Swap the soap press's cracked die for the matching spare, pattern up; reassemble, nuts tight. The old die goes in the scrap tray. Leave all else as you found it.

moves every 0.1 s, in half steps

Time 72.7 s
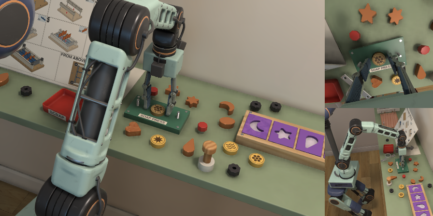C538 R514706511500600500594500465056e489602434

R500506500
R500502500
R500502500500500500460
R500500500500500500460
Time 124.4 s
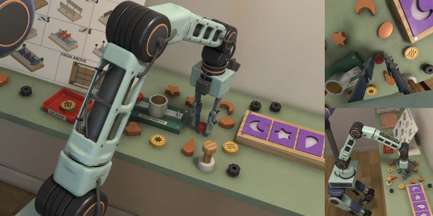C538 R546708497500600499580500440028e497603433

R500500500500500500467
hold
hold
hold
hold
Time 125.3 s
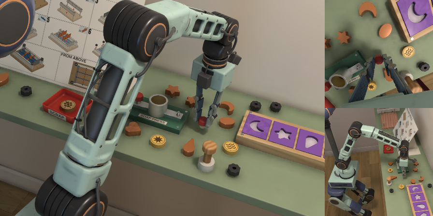C538 R546700497500600500582500443027e496603432

R491430505500448500500
R484446508500412500500
R482464510500394500500
R482476510500388500500
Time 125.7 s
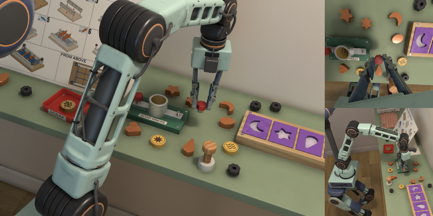C538 R543689499500600500600500506027e495600428

R482488510498388501500
R480492509498390501500
R480496509500392500500
R482496510501390502500
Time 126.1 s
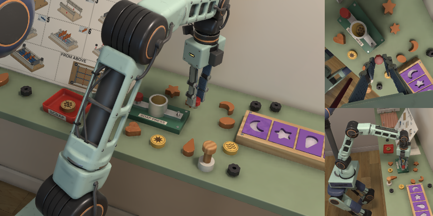C538 R538688501500600499563500578027e496600427

R482498510501392502500
R482500510500390500500
R480502509502392499500
R482502508500394500500
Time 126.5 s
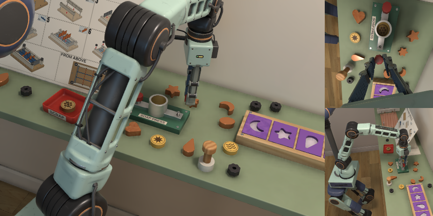C538 R534688503500600500486500599027e497600426

R482506508500394500500
R482510510500392500500
R482516510500392500500
R482522508501398502500e524508496
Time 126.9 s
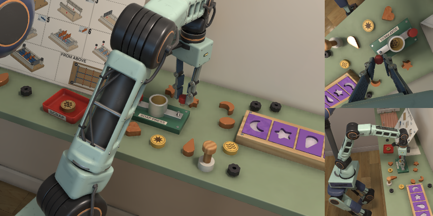C538 R531690505500600500425501566027e500601425

R487530506501426502500e549516488
R492532503500456500500e564522483
R499518503502480499500e544516487
R499504503503494501500
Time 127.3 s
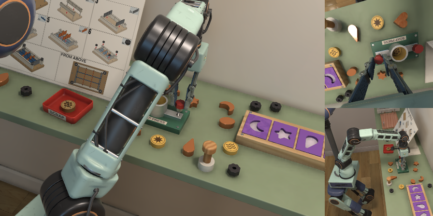C538 R529696506500600500405500532027e510605423

hold
hold
hold
R499504498
R499508498
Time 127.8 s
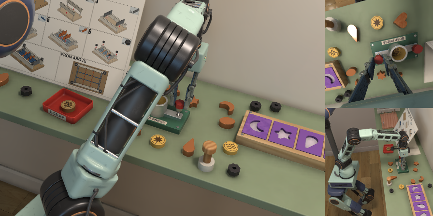C538 R529696506500600500405500532027e510605423

R499510498
R500510500
R500508500
R500508500
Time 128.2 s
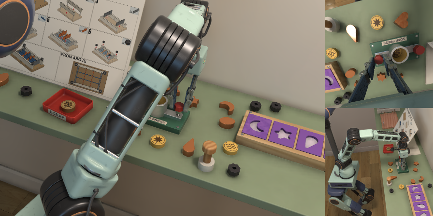C538 R529698506500600500405500532027e511605423

R500510500
R500508500
R500504500
R500500500
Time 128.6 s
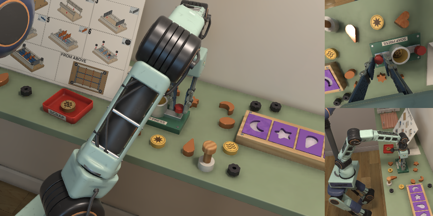C538 R529699506500600500405500532027e511605423

hold
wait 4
R500500500500548500500
R500500500500598500500
R500500500498614501500
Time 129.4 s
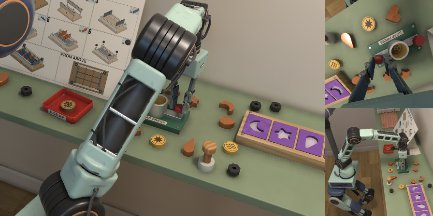C538 R529699506500600500416500554027e508604424

R500500500498616501500
R500502500500616500500
R500502500499616498500
R500502500498618501500
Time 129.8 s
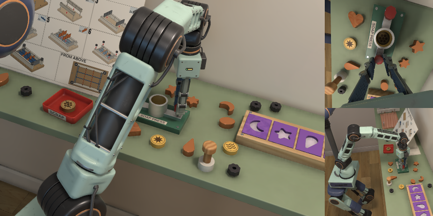C538 R529699506500600500488500599027e503603426

R500502500500618500500
R500502500500616500500
R500502500498616501500
R500502500498616501500
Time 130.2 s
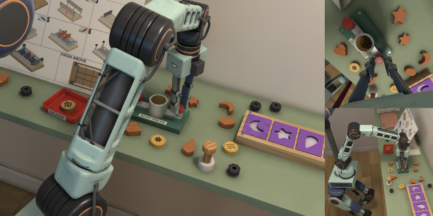C538 R529699506500600500577500564027e498602428

R500502500500616500500
R500502500500616500500
R500502500500618500500
R500502500500618500500
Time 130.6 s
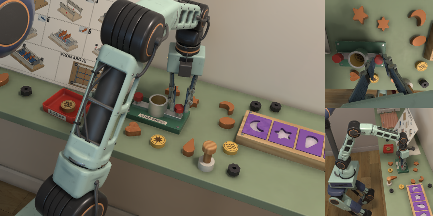C538 R529699506500600500598500482027e495601430

R500502500500618500500
R500502500500616500500
R500502500500618500500
R502504499500616500500
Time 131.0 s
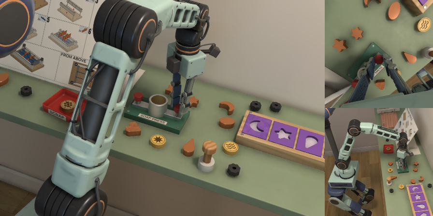C538 R529699506500600500547500412027e491601432

R502504499500616500500
R502504499500616500500
R502504499500616500500
R502504499500618500500e492500503
